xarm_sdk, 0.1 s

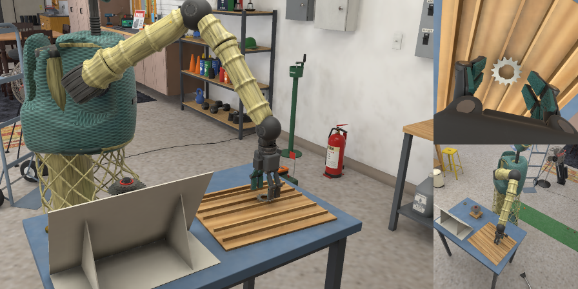R 790 -400 51, 0 -1 -100, 63 -77 0, 82. Base. Camera 772 -1744 716, -11 93 -35, 99 12 1
arm.set_servo_cartesian([789.7, -400.4, 50.9, 179.8, 0.3, 39.4])
arm.set_gripper_position(625)
base.move(0.0, 0.0, 0.0)

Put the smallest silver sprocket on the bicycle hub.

arm.set_servo_cartesian([789.9, -401.7, 47.5, 179.6, 0.1, 39.3])
base.move(0.1, 0.1, 0.0)
